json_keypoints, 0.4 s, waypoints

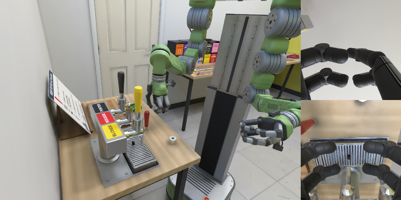R 484 -112 204, 0 0 -100, 29 96 0, 34, tips 19 -26 131, 18 24 130, -18 24 130, -18 -24 130. L 522 282 292, 92 -36 -16, 40 85 35, 0, tips 0 0 147, 18 -11 108, -18 -11 108, -18 11 108. Base. Camera 1010 352 605, -64 -62 -45, -71 70 4
{"right": {"points": [484.1, -112.4, 323.7, 475.9, -138.0, 203.7, 491.7, -86.0, 203.8], "thumb": [18.6, -26.3, 130.7], "index": [18.4, 24.0, 130.1], "middle": [-18.4, 24.1, 130.1], "ring": [-18.4, -23.7, 130.1]}, "left": {"points": [411.9, 325.5, 311.9, 526.0, 290.6, 295.9, 518.1, 273.5, 289.0], "thumb": [-0.2, -0.1, 147.1], "index": [18.4, -11.1, 108.1], "middle": [-18.4, -11.2, 108.0], "ring": [-18.4, 11.4, 108.2]}, "base": [0.0, 0.0, 0.000]}

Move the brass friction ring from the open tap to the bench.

{"right": {"points": [564.7, -146.3, 408.4, 556.5, -172.2, 288.4, 572.4, -120.0, 288.4], "thumb": [18.6, -25.2, 130.6], "index": [18.4, 25.5, 130.2], "middle": [-18.4, 25.8, 130.3], "ring": [-18.4, -25.0, 130.3]}, "left": {"points": [411.9, 325.5, 312.1, 526.0, 290.7, 296.0, 518.1, 273.7, 289.0], "index": [18.4, -11.7, 108.7], "middle": [-18.4, -11.8, 107.8], "ring": [-18.4, 11.4, 108.7]}, "base": [0.1, -0.1, 0.000]}
